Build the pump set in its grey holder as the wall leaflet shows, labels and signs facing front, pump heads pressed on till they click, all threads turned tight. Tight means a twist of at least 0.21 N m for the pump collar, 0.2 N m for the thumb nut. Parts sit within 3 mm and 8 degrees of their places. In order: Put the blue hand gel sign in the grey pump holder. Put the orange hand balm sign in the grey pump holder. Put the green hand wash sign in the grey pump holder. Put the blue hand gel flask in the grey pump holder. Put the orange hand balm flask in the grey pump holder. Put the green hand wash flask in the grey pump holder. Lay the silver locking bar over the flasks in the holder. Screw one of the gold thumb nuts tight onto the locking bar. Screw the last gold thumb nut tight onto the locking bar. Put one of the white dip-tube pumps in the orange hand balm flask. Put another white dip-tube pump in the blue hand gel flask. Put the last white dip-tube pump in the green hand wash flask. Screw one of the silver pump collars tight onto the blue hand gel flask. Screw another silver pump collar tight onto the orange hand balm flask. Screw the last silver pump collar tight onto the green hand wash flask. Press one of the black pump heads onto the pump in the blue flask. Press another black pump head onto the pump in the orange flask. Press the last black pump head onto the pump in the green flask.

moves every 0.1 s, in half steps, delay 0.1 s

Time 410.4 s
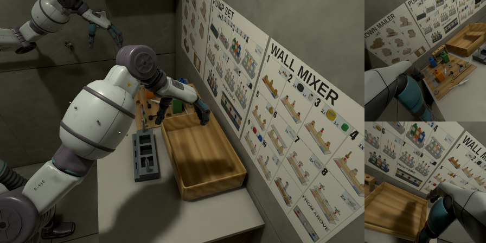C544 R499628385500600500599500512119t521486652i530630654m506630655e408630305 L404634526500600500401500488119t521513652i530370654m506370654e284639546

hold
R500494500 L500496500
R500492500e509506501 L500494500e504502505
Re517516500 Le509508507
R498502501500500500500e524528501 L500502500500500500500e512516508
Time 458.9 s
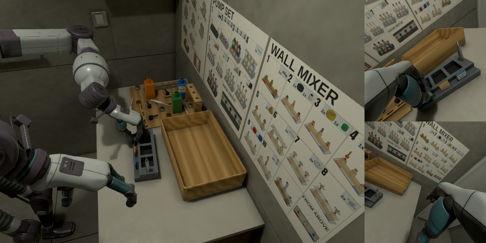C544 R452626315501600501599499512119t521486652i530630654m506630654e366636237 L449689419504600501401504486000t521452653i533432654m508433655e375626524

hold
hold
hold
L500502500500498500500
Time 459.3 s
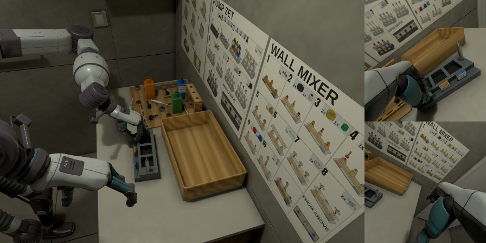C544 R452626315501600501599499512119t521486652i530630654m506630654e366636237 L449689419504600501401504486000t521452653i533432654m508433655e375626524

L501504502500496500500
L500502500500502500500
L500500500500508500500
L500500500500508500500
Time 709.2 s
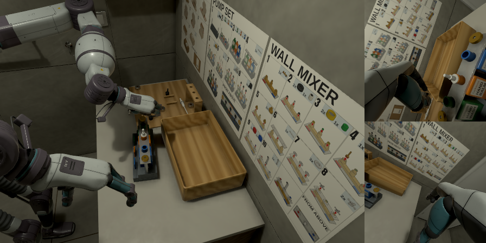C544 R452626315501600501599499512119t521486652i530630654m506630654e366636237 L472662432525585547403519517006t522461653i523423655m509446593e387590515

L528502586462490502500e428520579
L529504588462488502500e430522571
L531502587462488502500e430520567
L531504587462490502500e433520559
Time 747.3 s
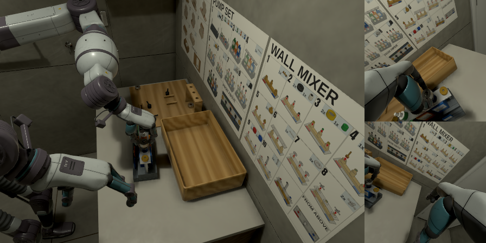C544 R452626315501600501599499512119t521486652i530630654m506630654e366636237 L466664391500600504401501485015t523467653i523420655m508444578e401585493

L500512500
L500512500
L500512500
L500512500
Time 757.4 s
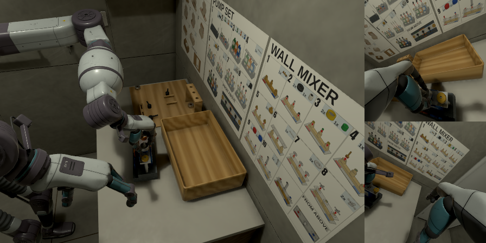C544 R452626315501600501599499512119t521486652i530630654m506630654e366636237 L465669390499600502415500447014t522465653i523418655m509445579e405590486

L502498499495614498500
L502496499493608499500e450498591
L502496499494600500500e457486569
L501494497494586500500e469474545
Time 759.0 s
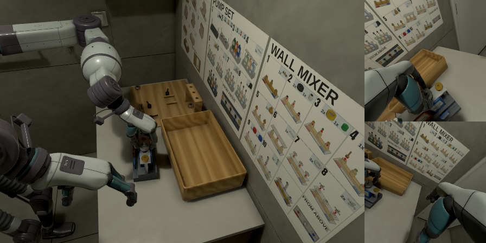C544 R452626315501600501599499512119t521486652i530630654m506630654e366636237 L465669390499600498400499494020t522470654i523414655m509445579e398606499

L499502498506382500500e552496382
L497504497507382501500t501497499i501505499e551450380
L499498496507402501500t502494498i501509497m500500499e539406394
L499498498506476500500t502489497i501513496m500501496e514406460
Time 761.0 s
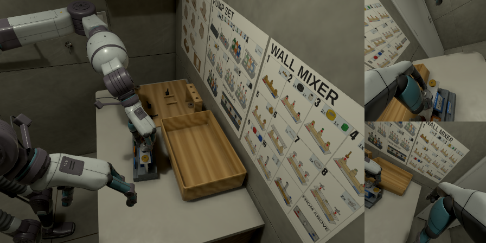C544 R452626315501600501599499512119t521486652i530630654m506630654e366636237 L465669390499600500415499553015t523468654i523418655m509446581e393601508

L501504502502404499500t500502500i499498500
L499502498504392499500t500505499i499495499m500500502
L499502498504386500500t499497500i500503500m499499512e554512403
L499502496506382500500t499494500i501506500
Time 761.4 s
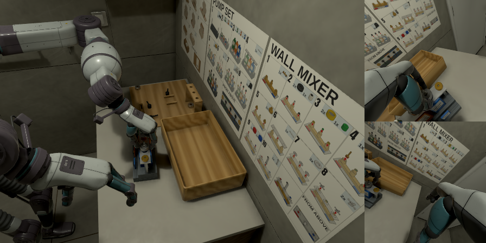C544 R452626315501600501599499512119t521486652i530630654m506630654e366636237 L465669390500600498401499487020t522471653i523415655m509446582e400608496

L499502498507382501500t499494500i500505500e552502382
L499502496505382502500t500498499e551460380
L499496498507392501500t501496499i500506498e543414388
L499498498506460500500t502491498i502511497m501500496e519404445
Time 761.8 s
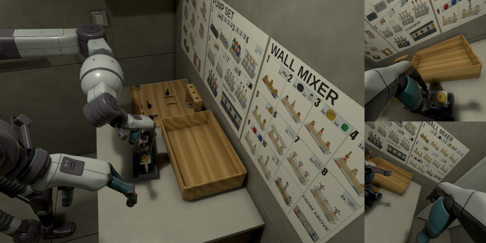C544 R452626315501600501599499512119t521486652i530630654m506630654e366637237 L465669390500600498441498419015t521467653i523417655m508445592e410602474

L500494500504542499500t502488498i502514497e493422520
L498496505500594500500
L498498505500610500500m500500496
L500496504497614499500m500500496
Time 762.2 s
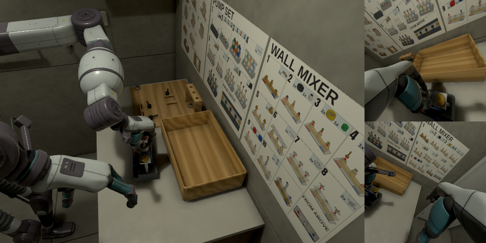C544 R452626314501600501599499512119t521486652i530630654m506630654e366637237 L465669390499600501420500441013t522466653i523419655m509445588e406591484

L501498502496616500500m500500496e447496610
L503496501495610498500t499489497m500500496
L503494501495600498500e454496579
L501496502493590499500m500500496
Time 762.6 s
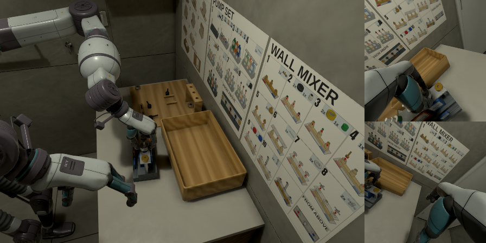C544 R452626315501600501599499512119t521486652i530630654m506630654e366636237 L465669390500600502400499507014t523466653i523419655m509445584e399590499

L503494501494578500500e471492542
L503496501494566500500m500499497
L504494500496562500500
L504496500496534500500t500494499i501506499e494514511
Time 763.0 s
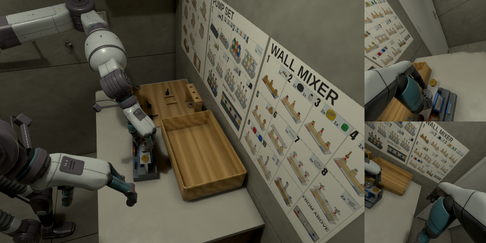C544 R452626315501600501599499512119t521486652i530630654m506630654e366636237 L465670390500600502420499561014t523467653i523420655m509445580e393589507

L503496501498484501500t500499500i500499500m500501501e497540508
L501498502499446503500t499500500e500568504
L501498502501430502500i500499500e504588494
L501502502501416502500t501500500i500499500e516576474
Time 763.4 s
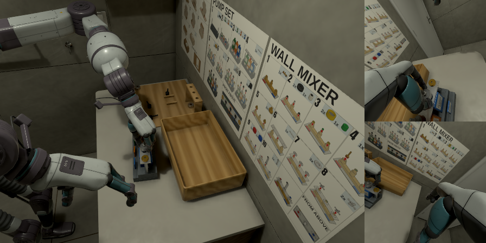C544 R452626315501600501599499512119t521486652i530630654m506630654e366636237 L465669390500600500416500555016t522468654i523418655m509445580e393601508

L500502500502404499500t501501500
L502502499504394499500t501505499i499495499m500500501
L501500497504386500500t499498499i500502499m499500513e553512406
L499502498504382500500t499494500
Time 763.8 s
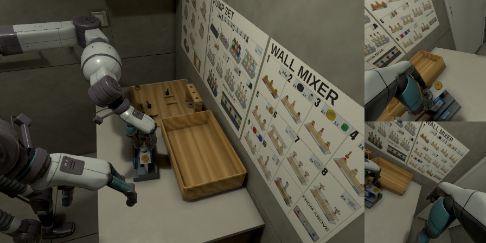C544 R452626315501600501599499512119t521486652i530630654m506630654e366636237 L465669390500600499401500490020t523470653i523415655m509445581e400608496

L499502496507382501500t499495500i500501500e552508384
L499502496505382502500t500501500i499500500e551466380
L499498498507384501500t501498499i500505499m500500499e545422383
L500494500507418501500t501493498i501510498m500500496e528430415
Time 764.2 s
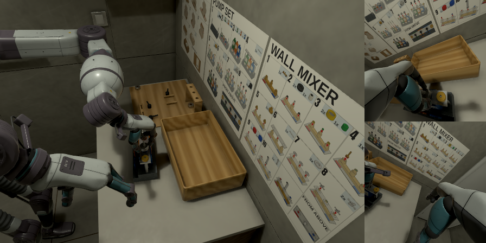C544 R452626315501600501599499512119t521486652i530630654m506630654e366636237 L465670390499600498432498427016t521467653i523416655m508446593e407608480

Lt501489498i502512497
L498498501503490501500m500500496
Li502512497m500500496
Lm500500496
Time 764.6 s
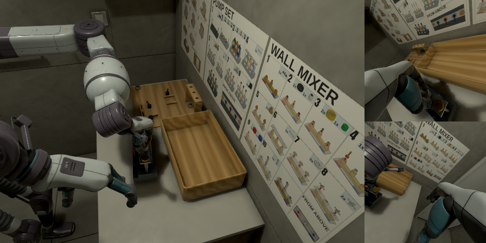C544 R452626315501600501599499512119t521486652i530630654m506630654e366636237 L465669390500600499463499407013t522465653i523418655m508445588e411600469

L497498499502504499500t501490498m500500496
L497496499500536500500m500500496
L496496501500580500500e481464566
L497496503499608498500t500491498m500500496
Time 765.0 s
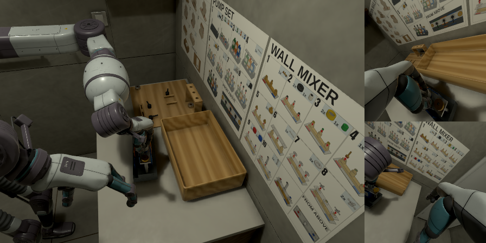C544 R452626314501600501599499512119t521486652i530630654m506630654e366636237 L465669390499600500448500415013t522465653i523418655m508445583e409596475

L495496504497616499500e459464607
L497496503496616500500
L500494504495616498500m500499498e445484610
L501496504495610498500
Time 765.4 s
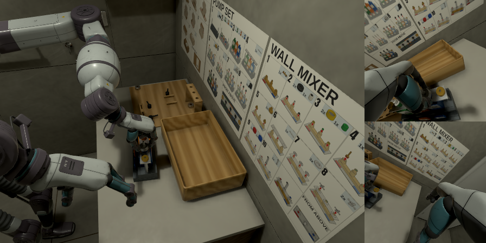C544 R452626315501600501599499512119t521486652i530630654m506630654e366636237 L465670390499600502402499480013t523465653i523418655m508445580e401591495

L501494504495602498500e452490580
L501494502493592499500e462476556
L503492501494578500500
L504494500496568500500e485486521
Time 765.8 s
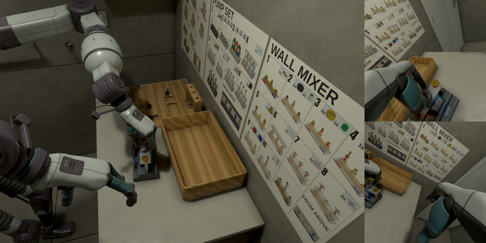C544 R452626315501600501599499512119t521486652i530630654m506630654e366636237 L465670390500600502412499548014t522465653i523418655m508444578e394587506

L504494500496560500500t500492498i501510498
L504492500496526500500t500496499i501504499e493516514
L503494501496478501500t500499500i500499500e496546510
L501498502498444501500t499500500e499570507
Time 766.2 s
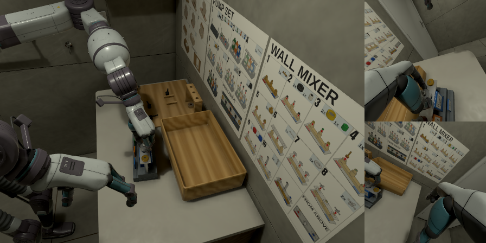C544 R452626315501600501599499512119t521486652i530630654m506630654e366636237 L465670390500600501429499570015t523467653i524419655m508444578e393591508

L501500502500430500500i500499500e506586493
L498502501502416499500t500500499i500499500e517572474
L500502500503404501500t501502500i500498500
L499500498504394500500t501503500i499497500
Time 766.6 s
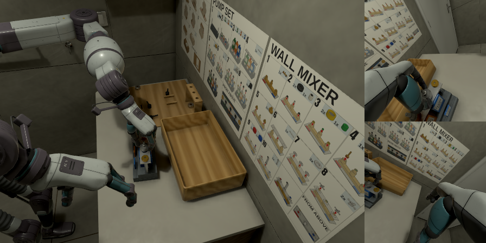C544 R452626315501600501599499512119t521486652i530630654m506630654e366636237 L465669390499600499403500524017t522467653i524416655m508444578e395605504

L499502498504388500500t499500500i499500500m500501514e553510406
L499502496506384500500t499495500i499500500m500501515
L499500496507384501500t499495500e552502384
L497502497507384501500t500496500e550458378
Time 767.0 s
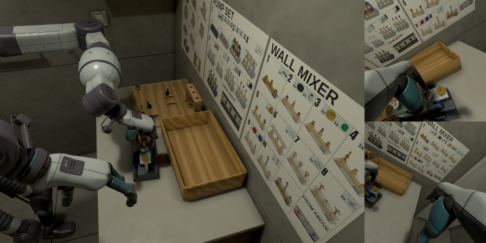C544 R452626315501600501599499512119t521486652i530630654m506630654e366636237 L465669390500600498415499448016t522467653i523415655m509446591e405608485

L499498496507394501500t500500499i500502500e542412386
L501494497506462500500t501496499i501507499m500500498e518400443
L500496500504544500500t501492498i502511498m500501496e492422518
L498498505502596499500t501490498i502513497
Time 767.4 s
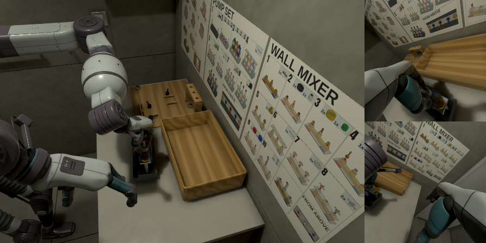C544 R453626314501600501599499512119t521486652i530630654m506630654e366636237 L465669389500600500447500415014t522465653i523415655m509445592e409591475

L498498505498610501500m500500496
L501498504497614499500t500490498m500500496
L503498501496616500500m500500496e447498610
L500498500496610500500m500500496
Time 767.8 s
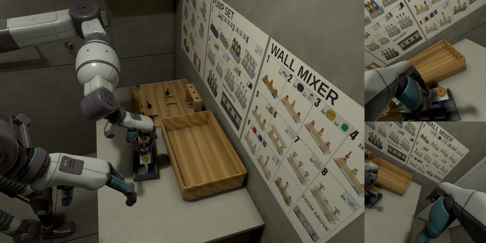C544 R452626315501600501599499512119t521486652i530630654m506630654e366636237 L465670390500600502403500477013t522464653i523417655m509446587e401589494

L501496502495602498500m500500496e454496579
L500496500493592499500
L503494501494578500500t501489497m500500496
L504496499494568500500e484494524
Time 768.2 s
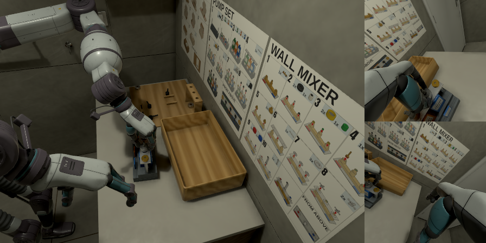C544 R452626315501600501599499512119t521486652i530630654m506630654e366636237 L465670390500600502411499545013t521464653i523417655m509446582e394588506

L504494499496562500500
Lt501495499i501505499e494512511
L501496497496488501500t499500500i500499500m500500502e496544510
L500500500499450503500t499500500e500568504
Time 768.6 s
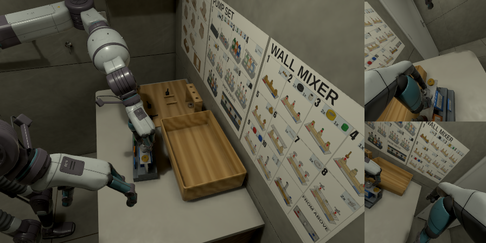C544 R452626315501600501599499512119t521486652i530630654m506630654e366636237 L465670390501600501430500572014t522465653i523417655m509446580e393591508

L500500500500432500500e505586496
L500502500500418500500t501500500i500499500e514578477
L500504500500406500500t501501500i500499500
L502500499503394501500t501503500i499497500
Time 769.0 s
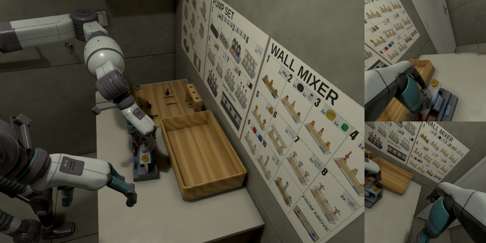C544 R452626315501600501599499512119t521486652i530630654m506630654e366636237 L465669390499600499404500529016t521466653i523415655m509446582e395605505

L499502498504388500500t501501500i500501500m500500506e553512407
L499502496506384500500i500505500m500500511
L499500496507382501500e554508383
L499500496505382502500i501505500e550468378
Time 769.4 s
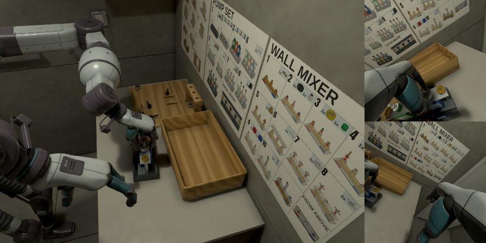C544 R452626315501600501599499512119t521486652i530630654m506630654e366636237 L465669390500600498408499462017t522468653i523415655m509446587e402608492

L499500496505386502500t500497499e545422381
L499496496506444500500t500493499i501507498m500500498e524400430
L497496499504528500500t500489498i501511497m500501496e499420503
L497496503502588499500t501490498i501512497e477444565
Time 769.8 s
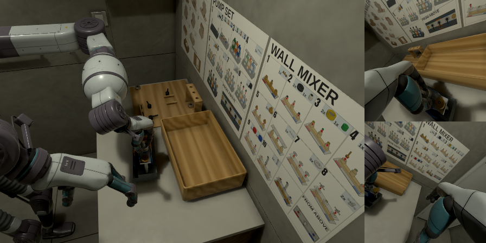C544 R453626314501600501599499512119t521486652i530630654m506630654e366636237 L465670390500600499452499412014t522466653i523417655m509446592e410596472

L498498505498608501500t501490498i502513497m500500496e463482597
L500496504497614499500i502513497m500500496
L501498502496616500500m500500496e449498609
L501496502496612500500t499490498m500500496
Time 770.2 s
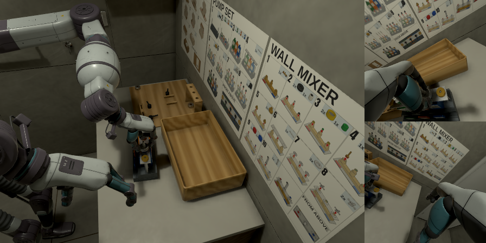C544 R452626315501600501599499512119t521486652i530630654m506630654e366636237 L465670390499600501407500464013t523465653i523418655m509446587e404590488

L501494502495602498500e452496584
L501496502493592499500t499489497m500500496
L502494499494580500500e472494544
L502496499494570500500
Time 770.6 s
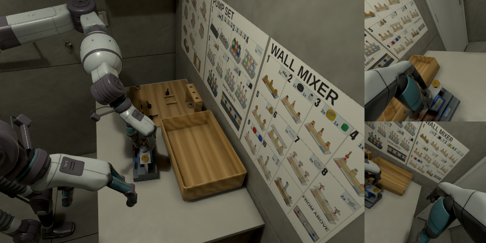C544 R452626315501600501599499512119t521486652i530630654m506630654e366636237 L465670390500600502410499543013t522465653i523418655m509446582e394588506

L504494499496564500500m500499498e488494518
L504494500496542500500t500494498i501507498m500499499
L502494499496496501500t500499500i500501500m500500501e496534510
L500498500498456501500t500499500i500499500e499568507
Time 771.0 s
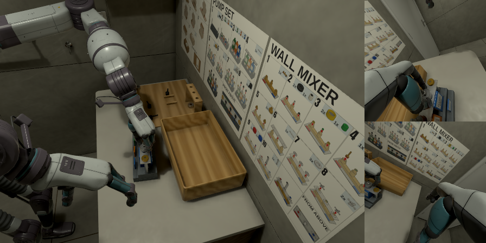C544 R452626315501600501599499512119t521486652i530630654m506630654e366636237 L465670390500600501431499572014t522466653i523419655m509445580e393590508

L500500500500436500500t500499500i500499500e502588499
L501500502500422500500t501500500i500499500e511580480
L501502502501408502500t501501500i500499500
L500502500503396501500t500504500i499496500
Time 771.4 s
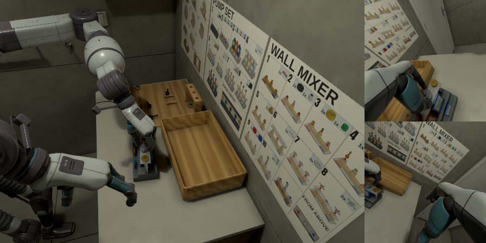C544 R452626315501600501599499512119t521486652i530630654m506630654e366636237 L465669390500600499405500532016t522467653i523416655m509446581e395605505

L499500498504388500500
L499502496506384500500t499496500i500502500m500500512e554516394
L499502496506382500500i500502500e553514386
L499502496505382502500e551478380
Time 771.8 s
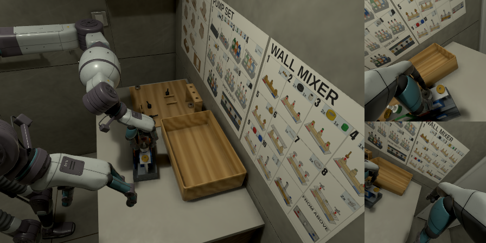C544 R452626315501600501599499512119t521486652i530630654m506630654e366636237 L465669390500600498406499465019t522470653i522414655m509447583e402608493

L499502496505382502500t500500499i500503500e547434380
L501494497507408501500t501497499i501508498m500499499e534422402
L500496500507452501500t501492498i502512497m500500496
L498498501t501489498i502514497
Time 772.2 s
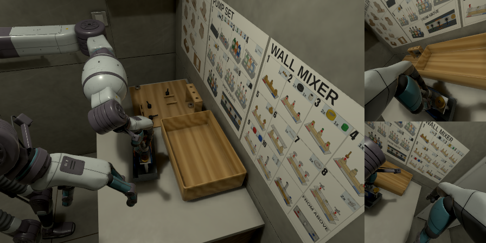C544 R452626314501600501599499512119t521486652i530630654m506630654e366636237 L465670390500600499460499408014t521466653i523416655m509446592e411598470

Lm500500496
L498496501500498500500m500500496
Lm500500496
L497498499t501489497i501511497m500500496
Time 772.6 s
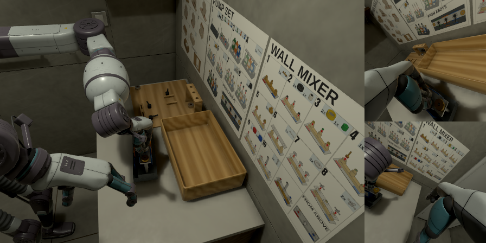C544 R452626315501600501599499512119t521486652i530630654m506630654e366636237 L465670390500600500462500407013t521465653i523418655m509446587e411599470

L497498499500524500500m500500496e496484517
L498498501500568500500
L498498501500602500500t501490498i502512497m500500496e473460584
L497496503497614499500e463464601
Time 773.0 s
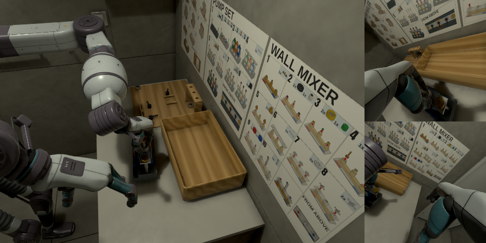C544 R452626314501600501599499512119t521486652i530630654m506630654e366636237 L465670390500600501436500423013t522465653i523417655m509446582e408594478

L499498503496616500500e453474609
L501498502496616500500m500498498
L501496502495612498500e447492599
L501496502495604498500
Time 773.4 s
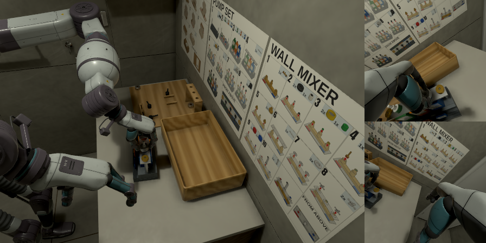C544 R452626315501600501599499512119t521486652i530630654m506630654e366636237 L465670390499600502400499493014t522465653i523417655m509445579e399590498

L500494500493596499500e462478561
L502496499494582500500
L503494501494570500500e480480525
L504494500496562500500
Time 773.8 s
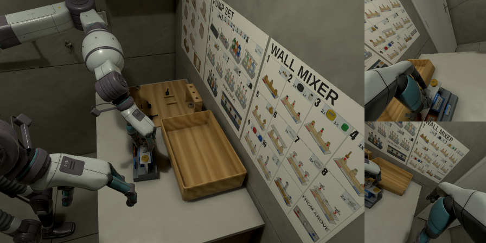C544 R452626315501600501599499512119t521486652i530630654m506630654e366636237 L465670390500600502416499554014t522465653i523418655m509444578e394586506

L504494499496542500500t500494498i501507498
L500500500496496501500t500498500i500501500e496536512
L500500500498456501500t499500500i500498501e498564512
L500500500500438500500i500498500e503584503
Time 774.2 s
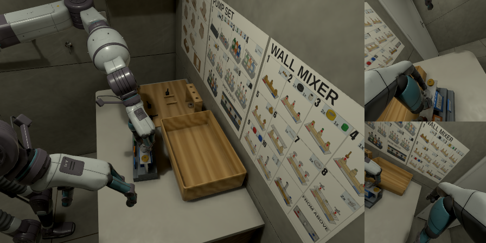C544 R452626315501600501599499512119t521486652i530630654m506630654e366636237 L465670390500600501428500570015t523467653i523418655m509444578e393588508

L501500502502424499500t500500499i500498500e511594485
L501504502503408501500t500501500
L500504500503394501500t500503500i499496500
L500498496504388500500
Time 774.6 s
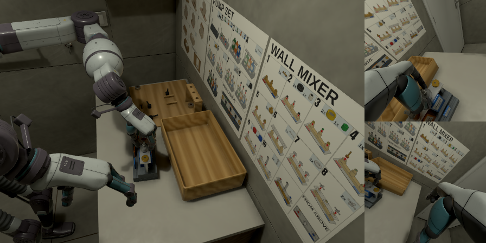C544 R452626315501600501599499512119t521486652i530630654m506630654e366636237 L465670390499600499401499515018t522468653i523415655m509444578e397605502

L499502496504384500500t500497499i500505499m499502514
L499500496506384500500t500491498i501511498m500502511e551518387
L497504497507384501500t500497500i501503500m500501512e551478380
L499500496507384501500t500501500e548430379
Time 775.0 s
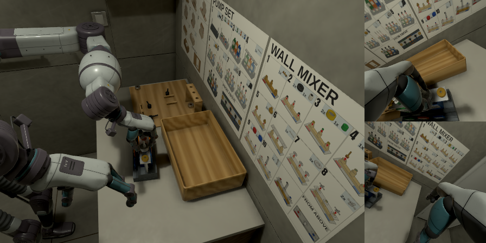C544 R452626315501600501599499512119t521486652i530630654m506630654e366636237 L465670390500600498415498447015t522467653i523417654m509446588e404610487

L499498496t501497500i500504499m500500501e530400419
L499496498504512500500t502492498i501510497m500500496e503412490
L499496503502578499500t501491498
L498498505500606500500i502511498m500500496
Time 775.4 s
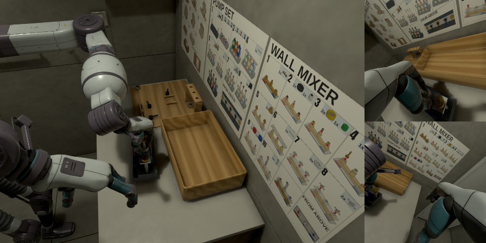C544 R453626314501600501599499512119t521486652i530630654m506630654e366636237 L465670389500600500439500421013t522465653i523417654m509446590e408592477

L500496504497614499500t500492498m500500496
L501496502497616499500t499491498m500500496e450494611
L500498500496614500500t499490498i501511498m500500496e448494605
L500496500496606500500i501511497m500500496
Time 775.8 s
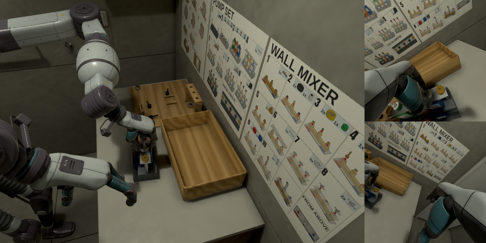C544 R452626315501600501599499512119t521486652i530630654m506630654e366636237 L465670390500600502401500489013t522465653i523417655m509446585e400590497

L501496502493596499500e457498571
L503496501494584500500m500500497
L503496501496572500500
L502496499496564500500m500499498e486496519
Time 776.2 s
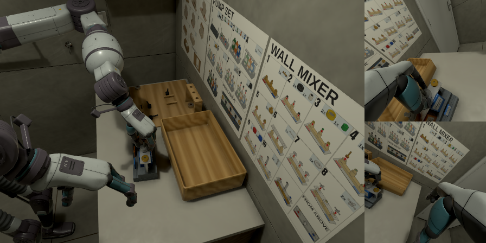C544 R452626315501600501599499512119t521486652i530630654m506630654e366636237 L465670390500600502411499546013t522466653i523418655m509446581e394589505

L504494499496552500500t500492498i501507498
L502494499496508500500t500498500i500502500m500500501e494528511
L500500500498462501500t500501500i500499500e497564510
L500500500499438503500e503584501
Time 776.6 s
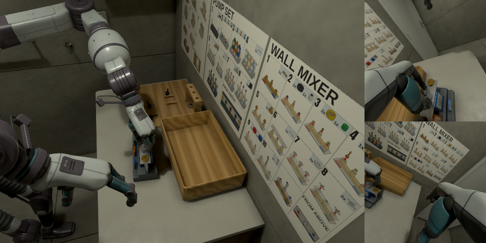C544 R452626315501600501599499512119t521486652i530630654m506630654e366636237 L465670390500600501426500568015t522467653i523418655m509445580e392594509

L500500500500424500500i500499500e509584485
L501502502502410499500t500501500i500499500
L500502500502400499500t500502500i499497500
L499502498504392500500
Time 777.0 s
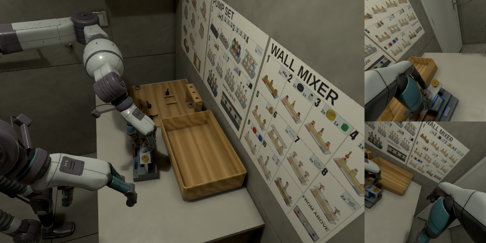C544 R452626315501600501599499512119t521486652i530630654m506630654e366636237 L465670390500600499402500518017t521468653i523416655m509446581e396606503

L499502498504386500500t500497500i500503500m499500512e553518397
L501502497504382500500t500495500
L501502497505382502500t500495500e551488380
L497502497506382504500t500499500i500501500e550440378
